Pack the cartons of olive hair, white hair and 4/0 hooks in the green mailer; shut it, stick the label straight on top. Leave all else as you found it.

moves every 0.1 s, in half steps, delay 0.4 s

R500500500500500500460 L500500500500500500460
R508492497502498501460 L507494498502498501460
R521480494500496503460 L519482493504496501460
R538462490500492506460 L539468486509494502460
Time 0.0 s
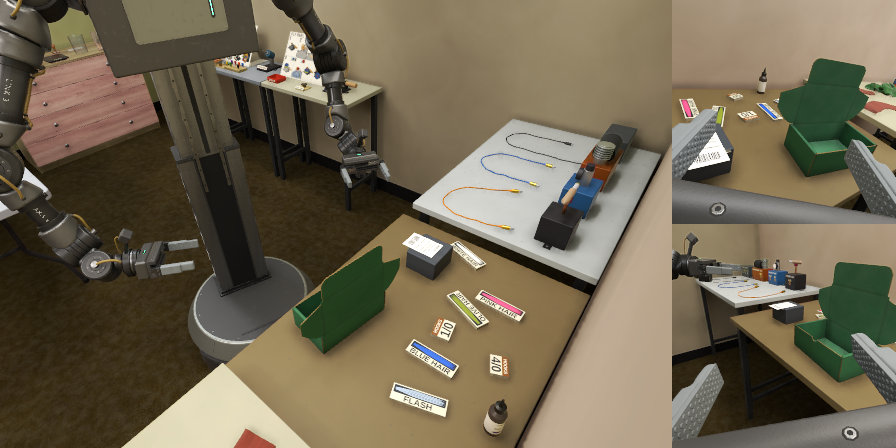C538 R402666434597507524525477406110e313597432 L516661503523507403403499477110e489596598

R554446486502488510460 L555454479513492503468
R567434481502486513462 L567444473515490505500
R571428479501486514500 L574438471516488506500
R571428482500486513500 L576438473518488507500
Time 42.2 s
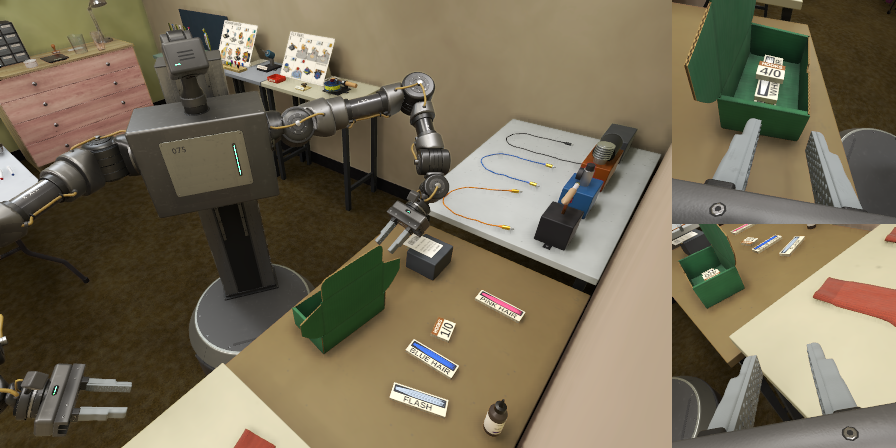C538 R394674343586547520523500403040e310621394 L523684455432549445437501578040e554613548

L515472485498496495500
R500498500 L490484510497496494500
L484494516
L492498507499498497500
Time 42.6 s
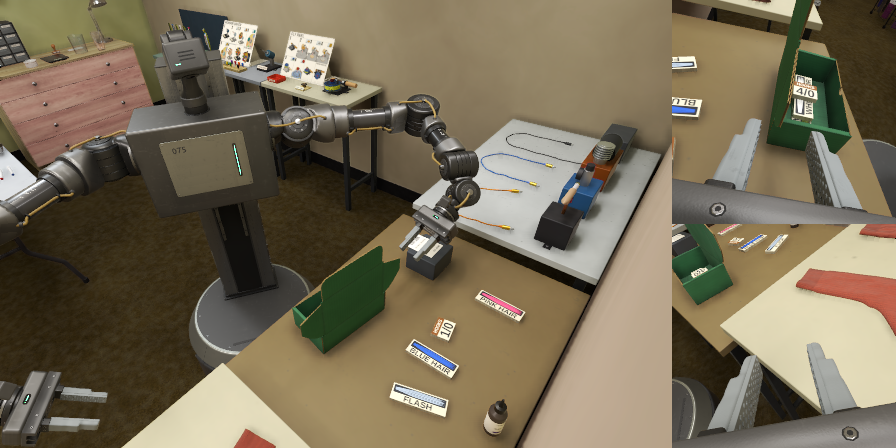C538 R384674338587547515517500401040e305621395 L539677439430545445437496577040e557625537

hold
hold
hold
B498500507
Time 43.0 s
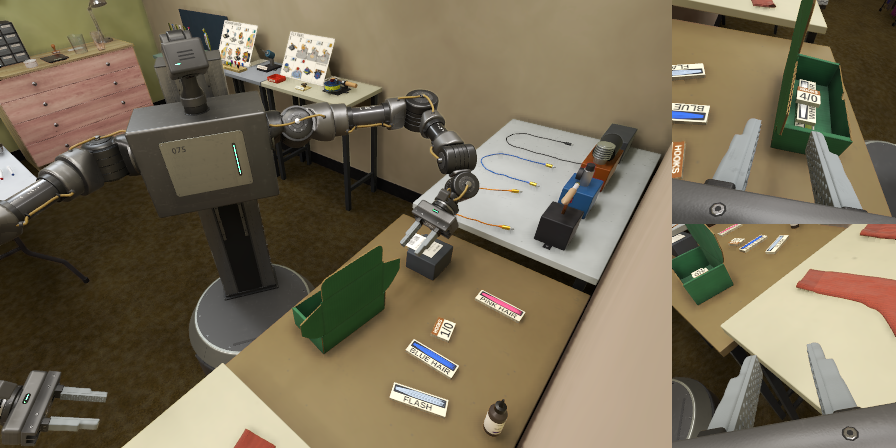C538 R384674338587547515517500401040e305621395 L538674440433547443435500576040e556623539

B493500521
L501500503 B488500537
R504496505 L502498508 B484499553
B480499565
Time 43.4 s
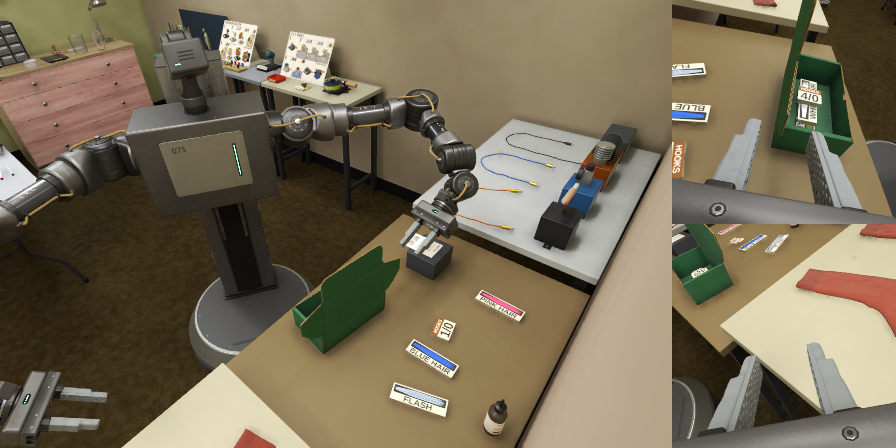C538 R384674338587547515517500401040e305621395 L538674440433547443435500576040e556622540

L502500504 B477498574
R500500500 B475498579
B475498581
B476498579
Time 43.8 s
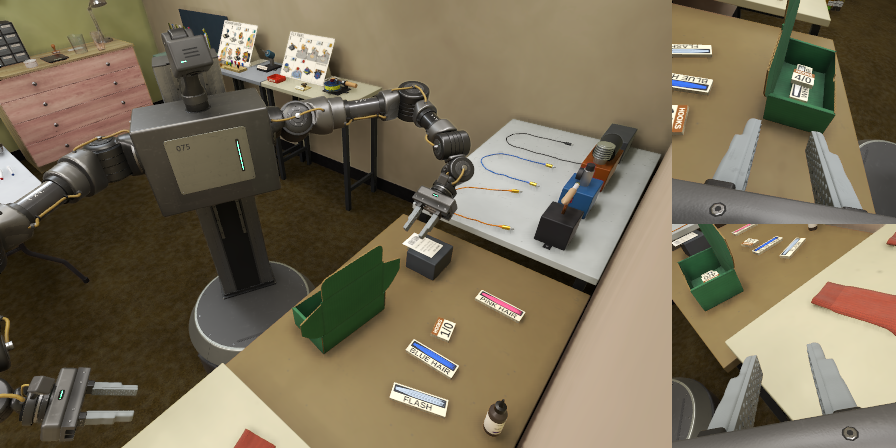C538 R402674343585547524527500404040e314621392 L544674461440547436427500568040e553622557

B477498575
B479498567
B483498555
B487499541
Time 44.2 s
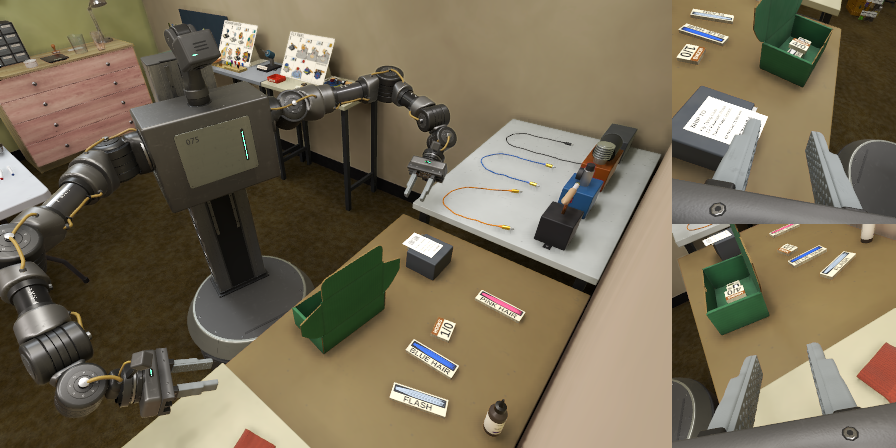C538 R436674358578547542547500412040e339621387 L549674504455547424414500551040e537622599

R498502497 L499500496 B492499524
R497502495 L499500494
R495500496 L500500493
hold
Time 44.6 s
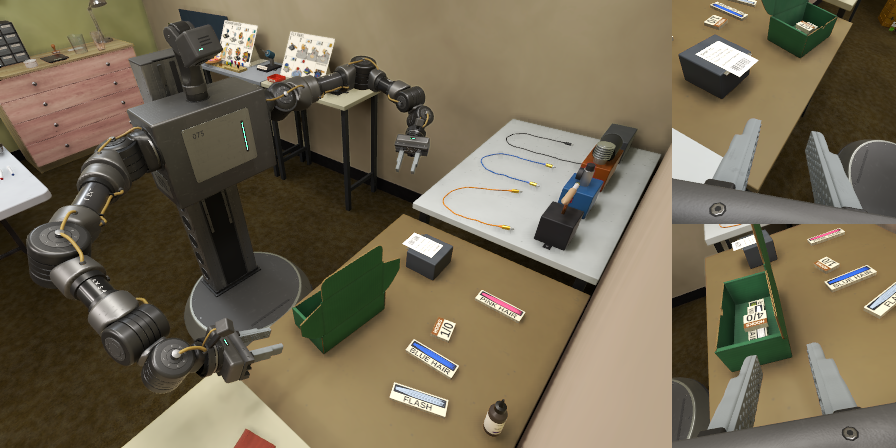C538 R460674374570547554561500421040e363621387 L547674536468547418407500536040e516622633

L500500500
hold
hold
hold
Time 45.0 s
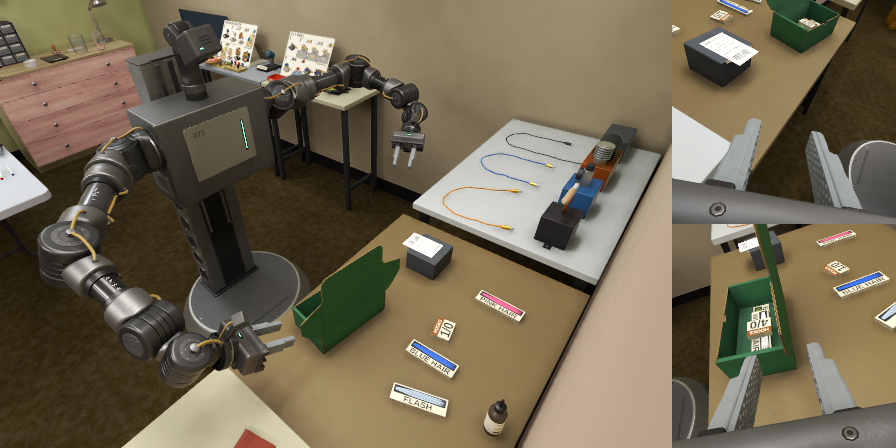C538 R465674378568547557564500423040e368621387 L546674544471547417405500532040e511622640

L500500496 B500500500
L497500483500504500500
L492500463499508498500
L486502438496510498500
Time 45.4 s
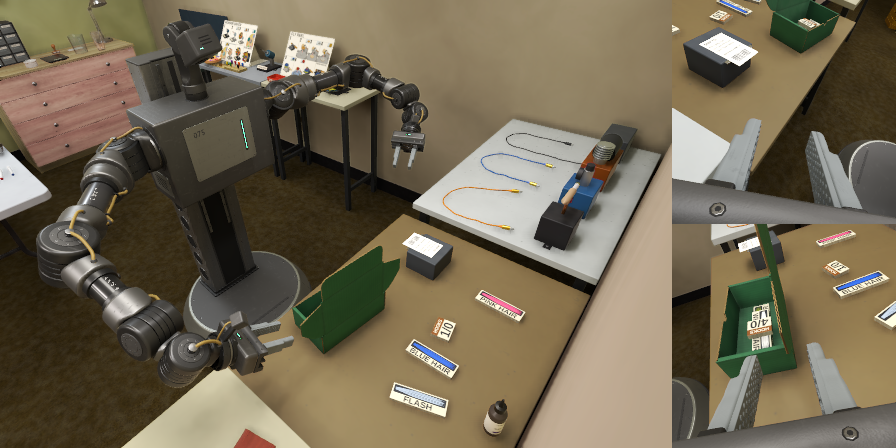C538 R464674378568547557564500423040e367621388 L546674544471547417405500532040e511622639

L481504418496514498500
L481502404496516498500
L483500398496518498500
L483500398496518498500
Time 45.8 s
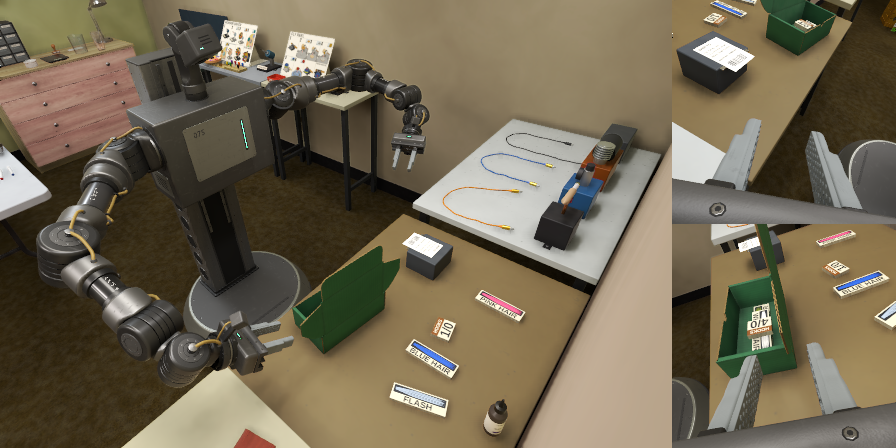C538 R464674378568547557564500423040e367621388 L545674538469547417407501536040e513625637

L485500397496518498500
L489498397495516496500
L491498396493516497500
L494496398495516499500
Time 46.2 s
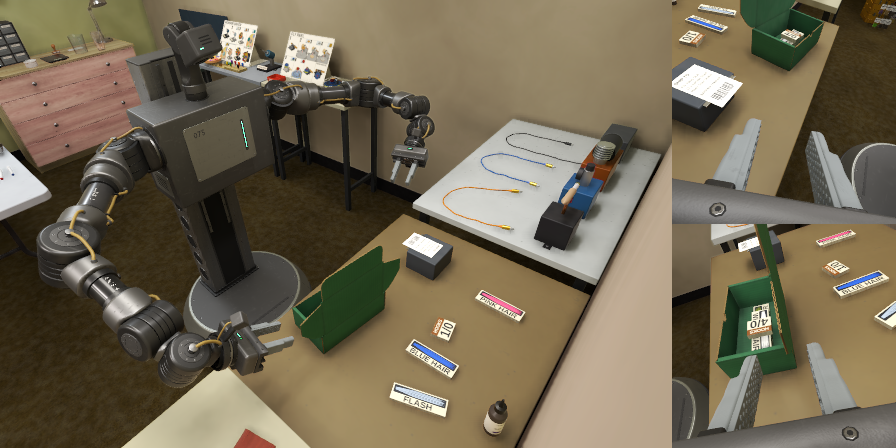C538 R464674378568547557564500423040e367621388 L541674521461545420411503545040e522637623

L501494397493514500500
L508490397493512500500
L514488400493512500500
L526482400491510501500e507446369
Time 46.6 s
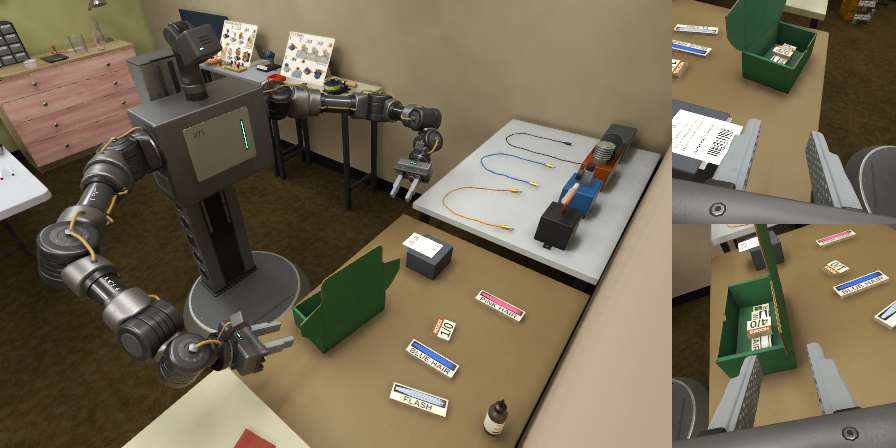C538 R464674378568547557564500423040e367621388 L538674497450543424418507557040e530643601

L539480406490506503500e497434371
L551478411490502503500e486438368
L554478416492500502500e467460364
L531488423499504503500e458486364
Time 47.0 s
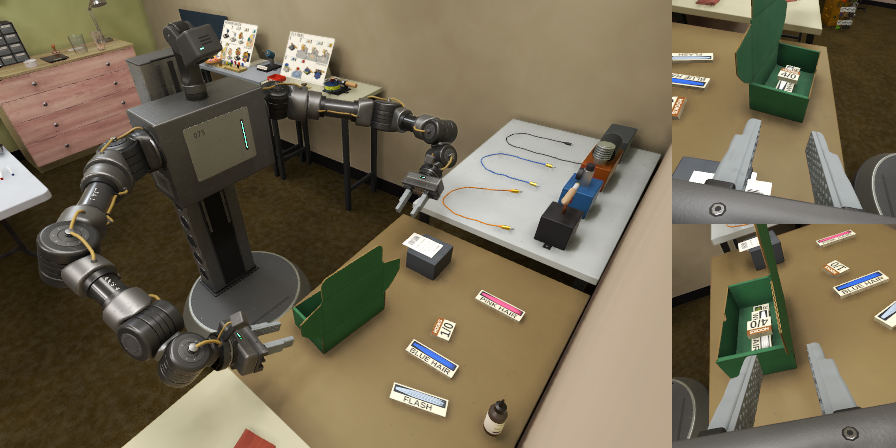C538 R464674378568547557564500423040e367621388 L540672475443538428425510565040e534640574

L505500427508506502500
L481512434513510499500
L458526446520512498500e460524433
L445534459523512495500e474506462
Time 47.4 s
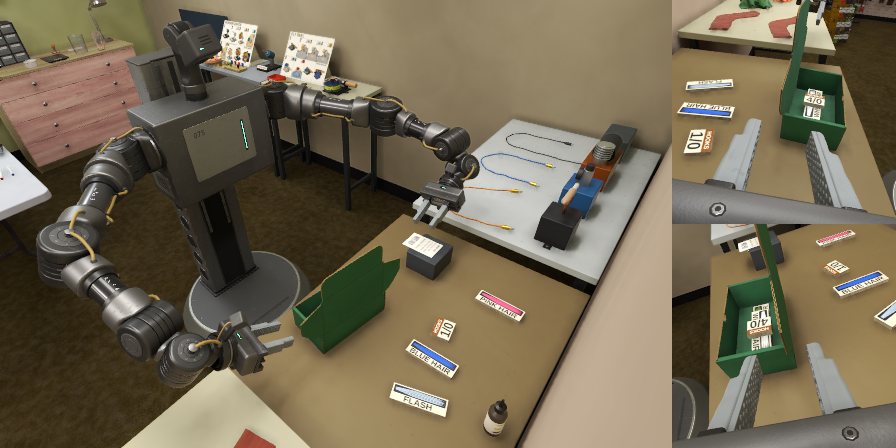C538 R464674378568547557564500423040e367621387 L550667456440532427426512566040e531628546

L454528474519508496500
L467518485512504497500
L485510495
hold
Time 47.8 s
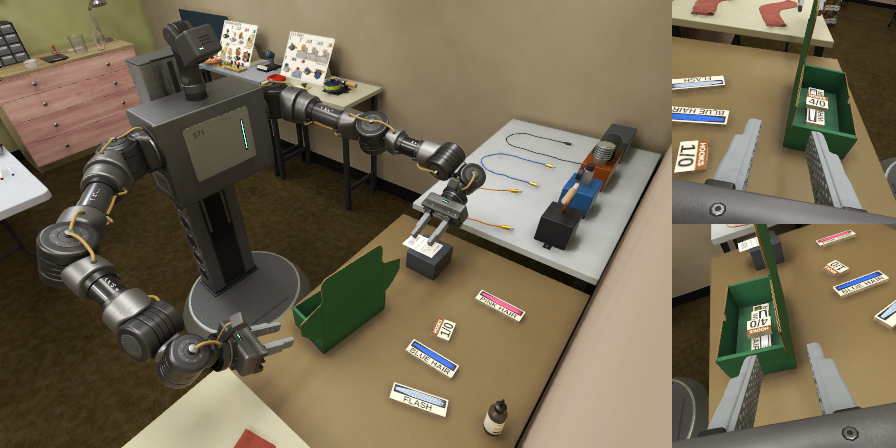C538 R464674378568547557564500423040e367621388 L544670443434541437432504573040e520631524

L501500502
hold
hold
R510506508 L489506493500502500500
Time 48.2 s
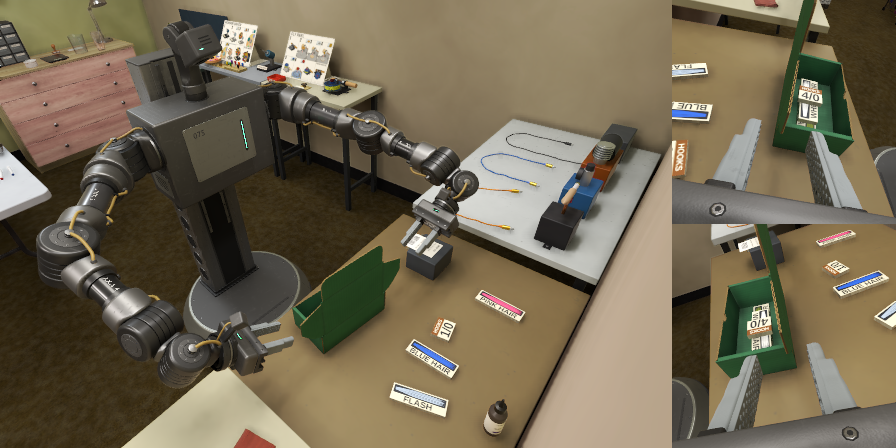C538 R464674378568547557564500423040e367621388 L539674441433547442434500575040e519630521

R521512520 L479514485
R534520529 L467522476
R538524531500498500500 L465526472
R539524533 L464526471
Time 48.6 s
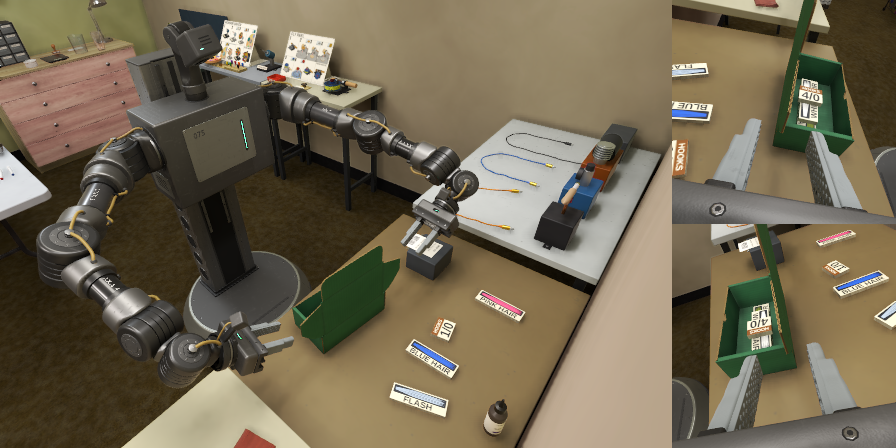C538 R465674378568547557564500423040e367621388 L539674440434547442434500575040e519630521

R535524530 L466524471
R531520528 L468520475
R523518523 L474516481
R514508512 L486508488
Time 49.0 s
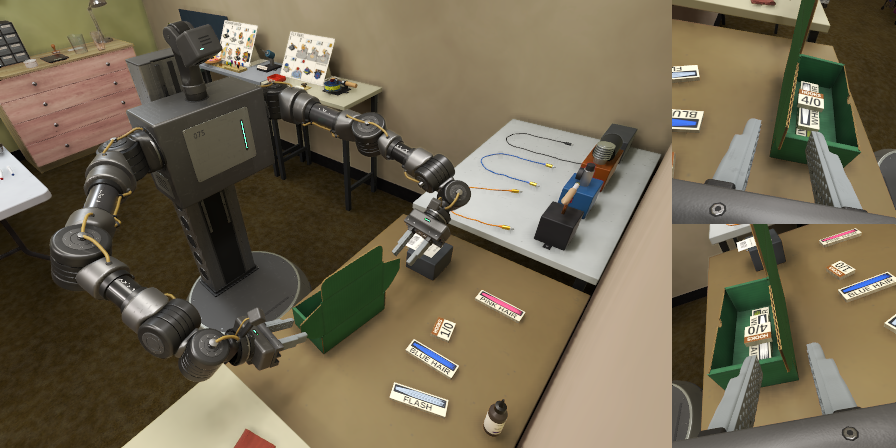C538 R471678383567547557565500424040e371624388 L533678436433547443435500576040e518631520

R505502504
hold
R498500501500500500460 L501500502500500500460
hold
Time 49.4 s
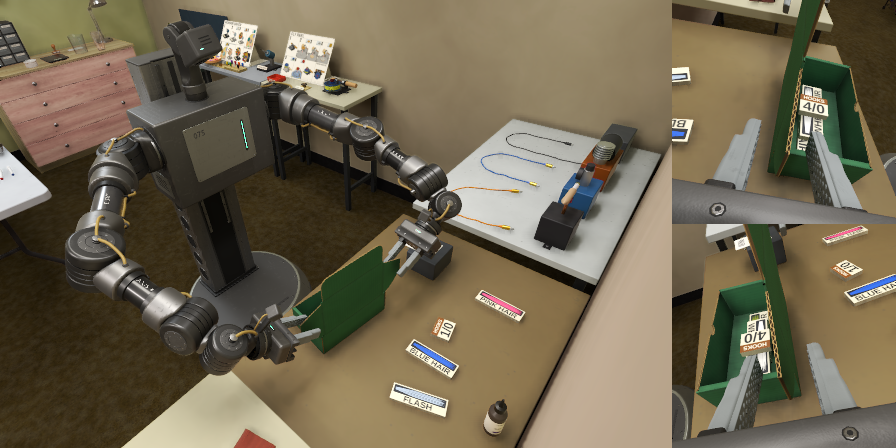C538 R477683390567547558565500424040e376627390 L526682430433547443435500576040e516633518

hold
hold
R500498500
hold
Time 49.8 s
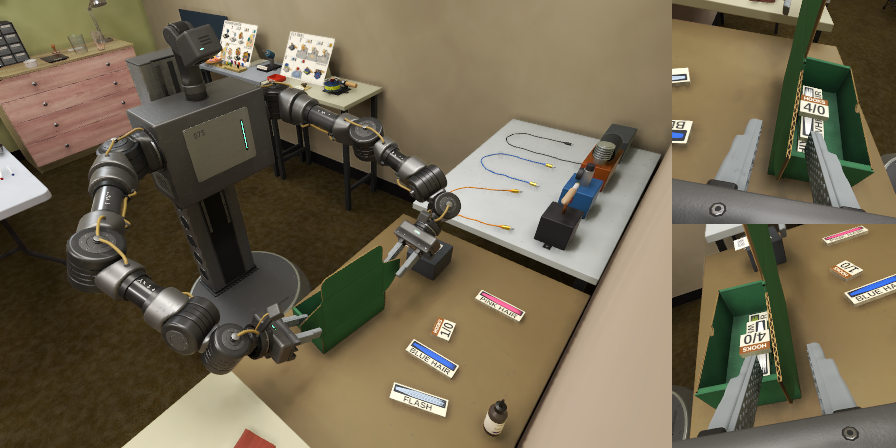C538 R478683390567547557565500424040e377627390 L526683430433547443435500576038e516633517

hold
hold
hold
hold
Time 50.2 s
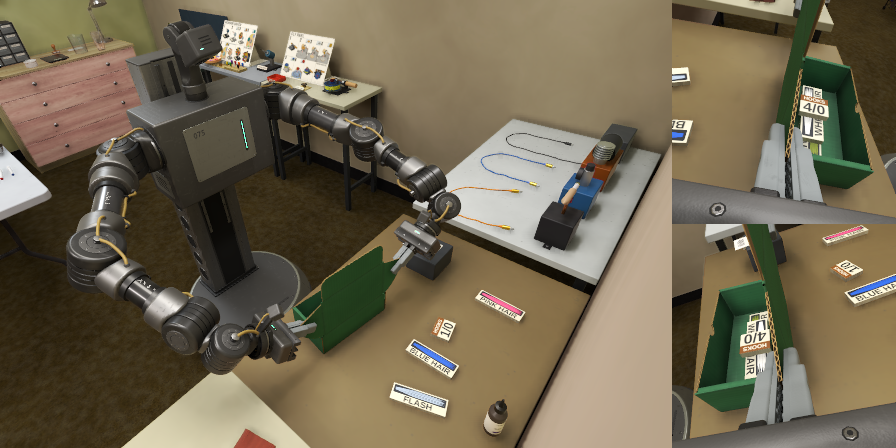C538 R478683390567547557565500424002e377627390 L526683430433547443435500576002e516633517

hold
R500498500
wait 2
R497498502500510500500 L498502501500490500500e520492525
R496498505500520500500 L495502503501480502500
R495498508500530500500 L491502508500472500500
R495500508502534499500 L491502508500468500500
R496500509502536499500 L491502505500466500500
R498500508502536499500 L491502505500464500500
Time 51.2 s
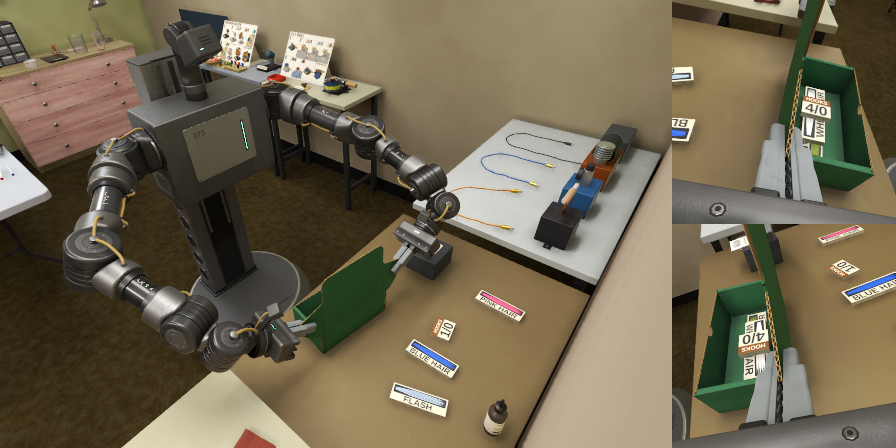C538 R478683390569547554562500421002e375627389 L526683430436547439431500573002e517632519

R499500510502534499500 L491502505498464501500
R499500510502534499500 L492502502499464503500
R499500510502536499500 L492502502499464503500
R499500510502536499500 L489502502500464500500
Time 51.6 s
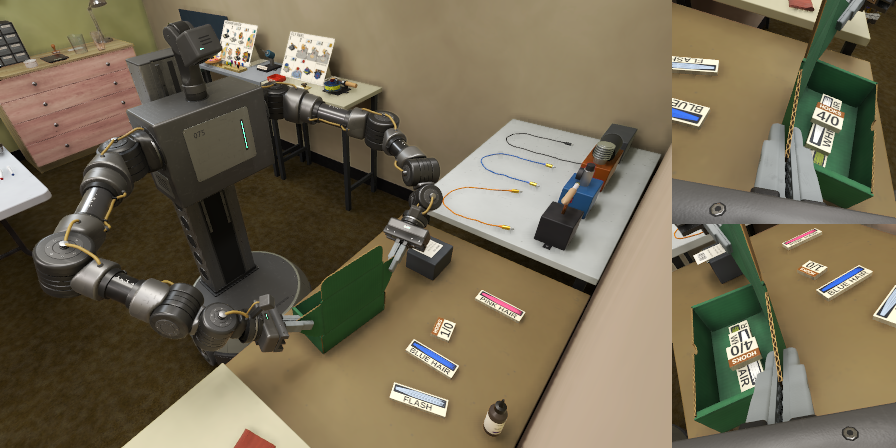C538 R476683391580548535540500409002e363627387 L524683432452548426416500555002e527637538

R499500510502534499500 L489502502500466500500
R501500509502534499500 L491502501501466502500
R503500510502534499500 L490502499500466500500
R503500510502534499500 L490502499500466500500
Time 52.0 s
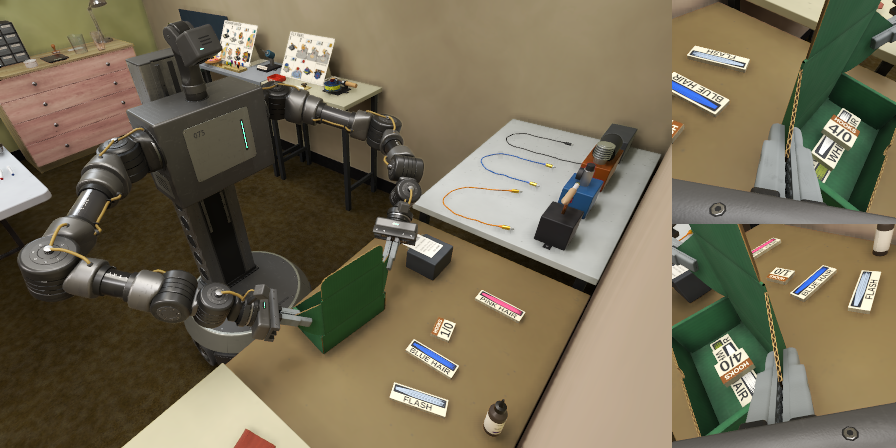C538 R476683393587548513515499401002e356629386 L522682432473547416405501531002e530645552

R503500510500534500500 L490502499500466500500
R505500509500532500500e534498503 L490502499500466500500
R504500507502530499500 L490500499500470500500
R503500505502524499540 L492500498500476500540
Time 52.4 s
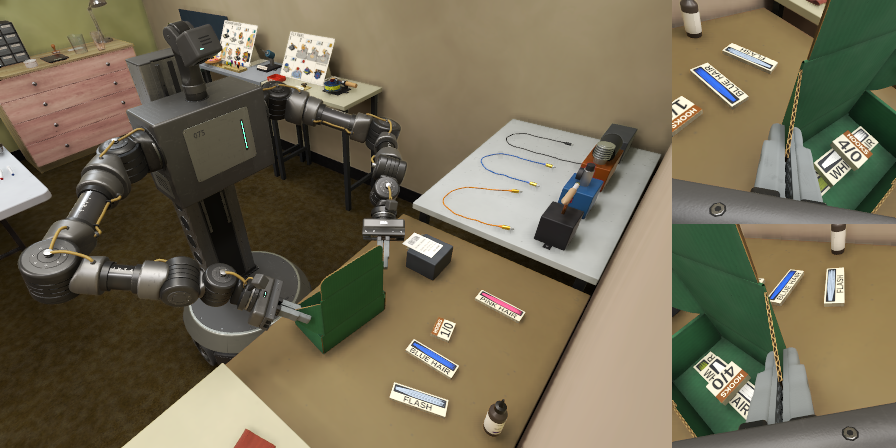C538 R476683395588547494493500400002e355631387 L521682433492547412400501509002e530650556

R502500503500514500540 L496502498500488500540
R501500502500504500540 L496502498498496501540
R501500502500500500538 L497500499500500500535
hold
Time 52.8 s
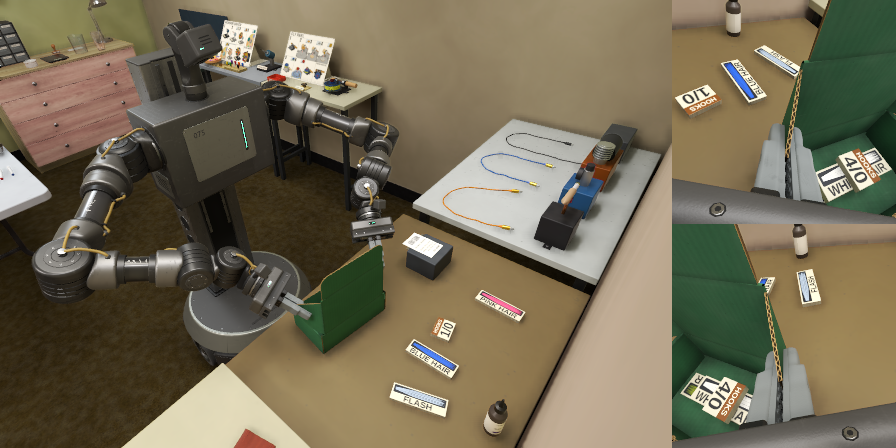C538 R476682397583547470467500406002e361631387 L519682433516547413402500482002e529653555

hold
R502500499500498500540 L499500498498502501540
R505504497500488500540 L503502493498512501540
R510506494502478499528 L505506490498522501528
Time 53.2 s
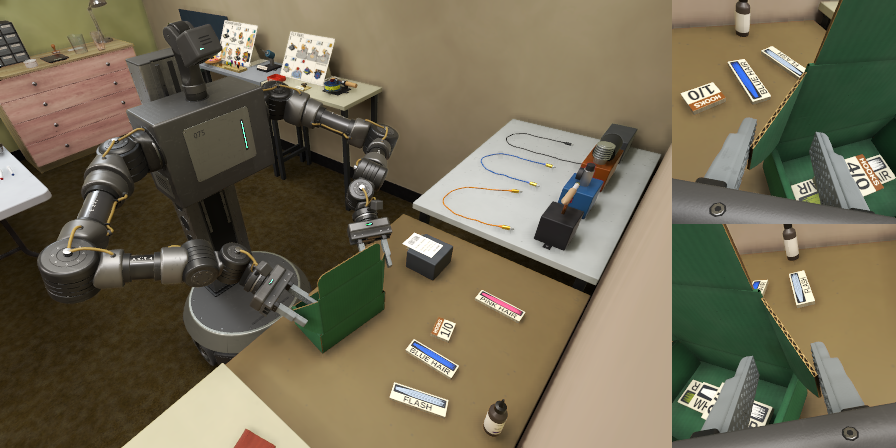C538 R476682397582547467463500407046e363632387 L519683433520547414402500478047e528654553

R514508489501468497500 L510508485498532501500
R516508488500464496500 L509510480497536499500
R516510488500462496500 L510508482496538500500
R516510488501460497500 L509510483497540502500
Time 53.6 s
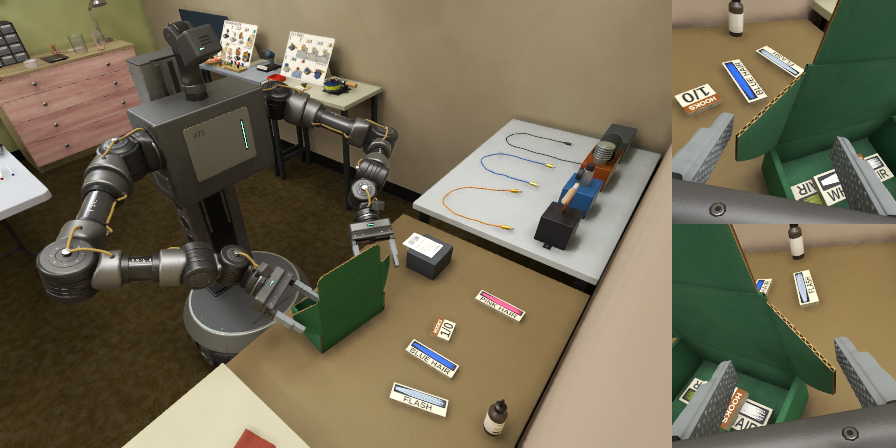C538 R477683397584547472468500405091e363632387 L519683432514546413401500484091e528654554

R516510488501460497500 L510510482497540502500
R514508489500460496500 L509508483497538499500
R514510489500460496500 L509510483497538499500
R513510490501462497500 L509508483497540502500
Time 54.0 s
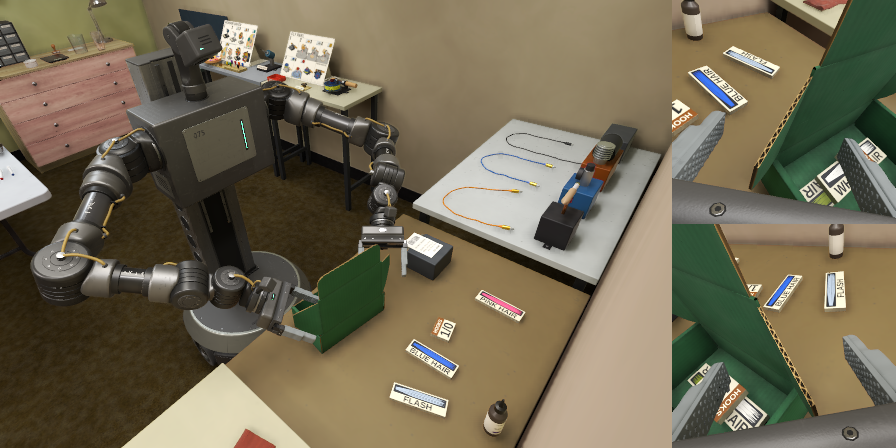C538 R481685394589545495494500400097e359633387 L521685428491545411400499510097e528652553

R513510490501462497500 L508510486497540502500
R512510493501464497500 L504510488498536501500
R510508513501474497500 L488508491498524501500
R509506534502486499500 L467504496498512501500
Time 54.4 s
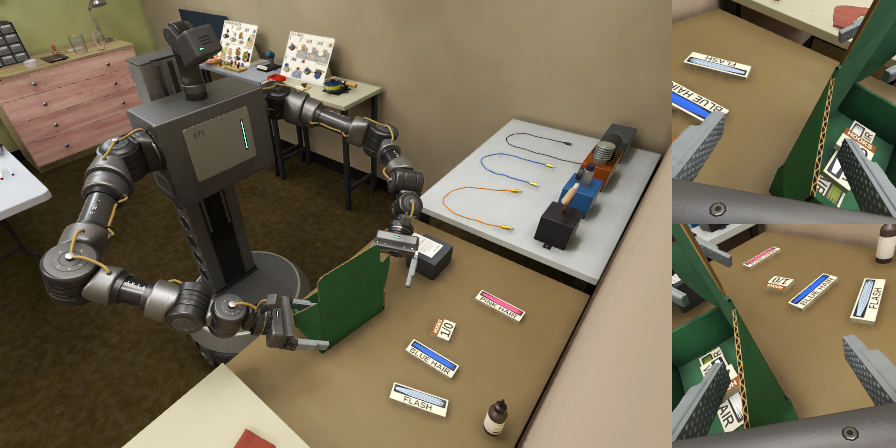C538 R483687392589543517519500402097e363634388 L523687425469543415406500534097e527648545

R507504550500494500500 L453504503500506500500
R509502553 L450502502
R515504552 L449504493500500500500
R521504546e514498503 L450502486
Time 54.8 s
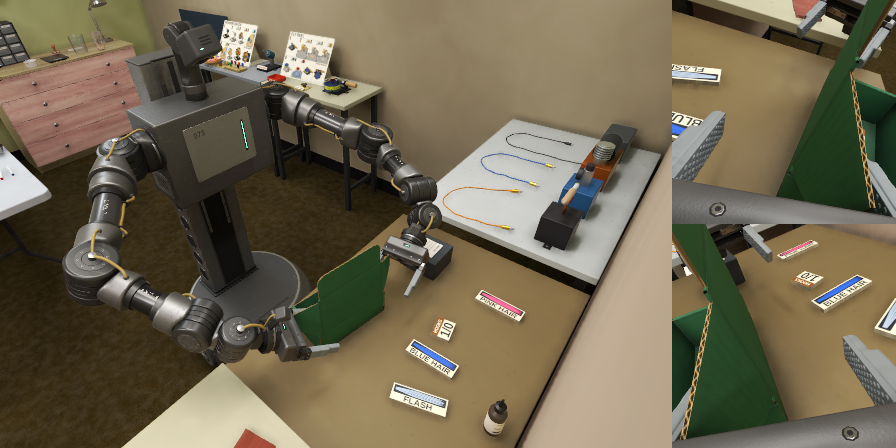C538 R486689392582541540543500410097e372636389 L522689422448541425418500557097e522642529

R528502542e522498505 L454502479
R529500532e525500506 L463502478
R519500519 L477502486
hold
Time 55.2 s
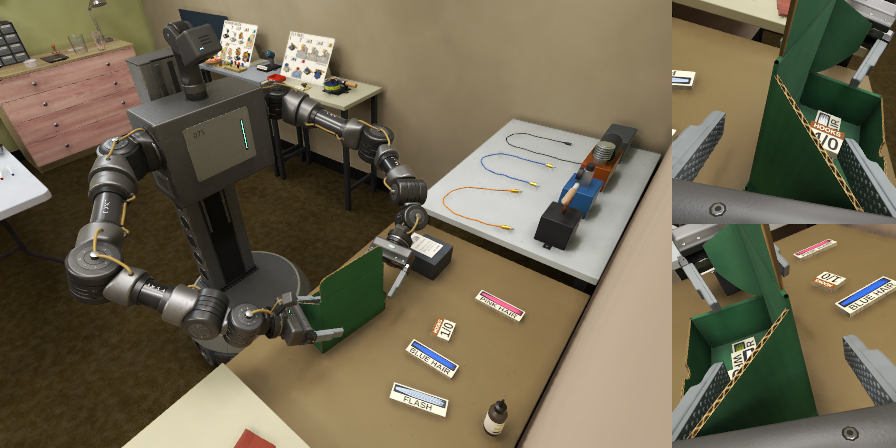C538 R488689401582541541545500411097e373636390 L513689422447541426419500558097e523645532

L501500497
R502500499500500500460 L502500499500500500460
R502500499500500500460 L500500500500500500460
R500500500500502500460 L500500500500500500461
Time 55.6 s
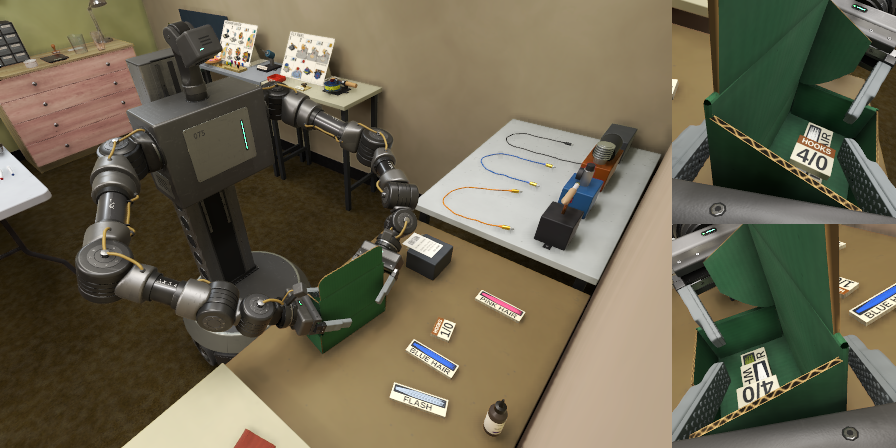C538 R493690408582541541545500411097e377636391 L505690418447541426419500558097e521647531

R501500502500502500471
R501500502500500500500
hold
hold
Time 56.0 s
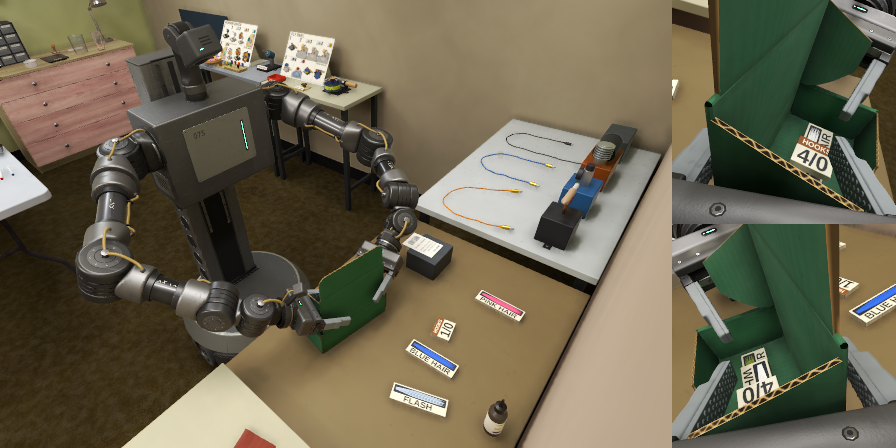C538 R493690408582541541545500411078e377636391 L505690418447541426419500558073e521647531

R501500502500500500493 L497500499500500500494
hold
R501500502500500500504
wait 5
R499502503492500495500 L496502500494500494500
R497502507487500489500 L495504503486500488500
R495504508481500484500 L491504505481500484500
R495504508480500482500 L491504505480500482500
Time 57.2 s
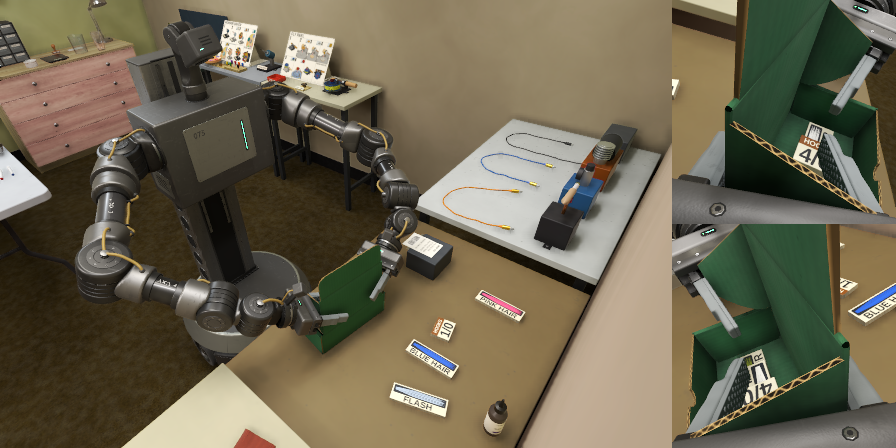C538 R493690408582541540544500410062e377636391 L505689418447540426419500558061e521647531

R496504509480500482500 L491506508478500483500
R495506510479498480500 L492506507478500483500
R495506510477498481500 L491508508477500481500
R494508509478498483500 L491508508479502480500
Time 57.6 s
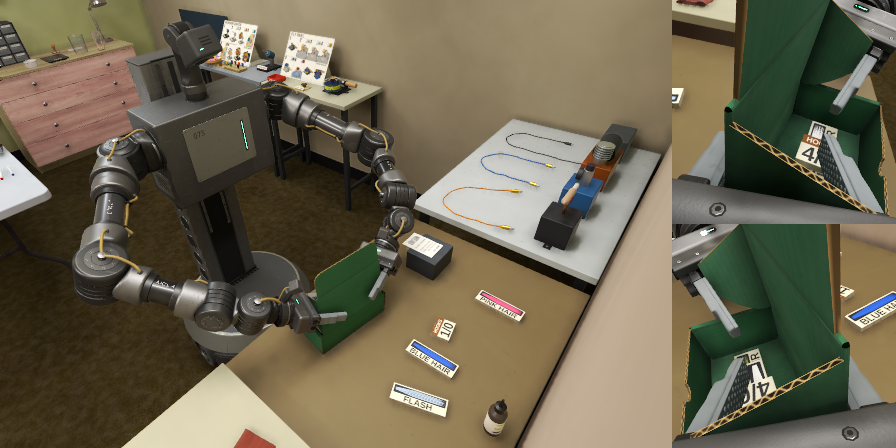C538 R492690409585538537544489411062e374637390 L505690419450538423419511558061e523649534

R494510509478494483500 L491510508479506480500
R492510510477492486500 L491510508481508481500
R494510509479492489500 L491510508484510482500
R494508509483492491523 L491508508488508484500
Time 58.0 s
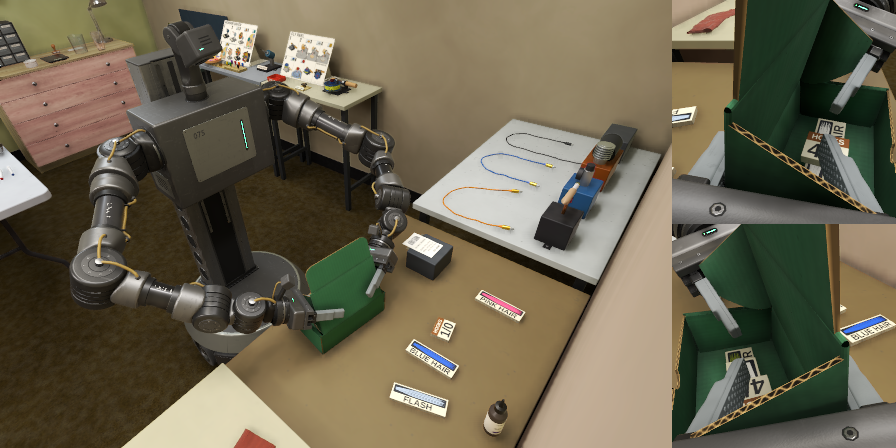C538 R491691410589532532542470414062e371640390 L503691420454532417422530555061e524654540

R497506507490494495500 L494506506492506491500
hold
hold
L497502499500500500500
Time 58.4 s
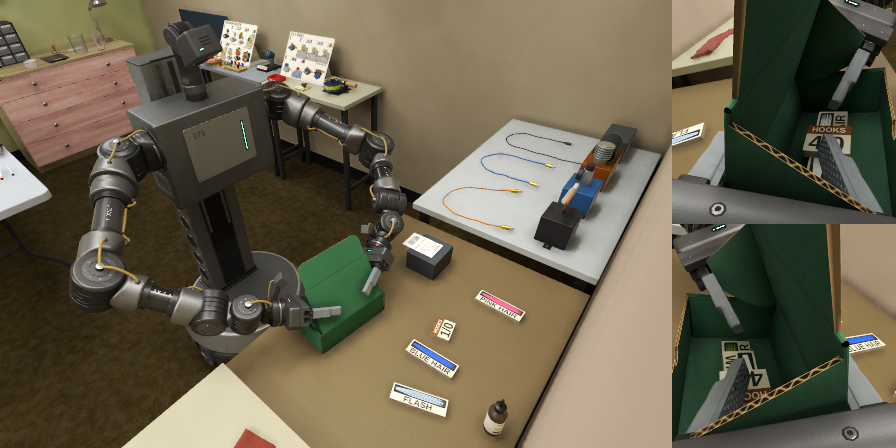C538 R489693412591528532542452423062e370643390 L502693422454528415430548553061e524657543

hold
R499500498
R484496493
R464488487
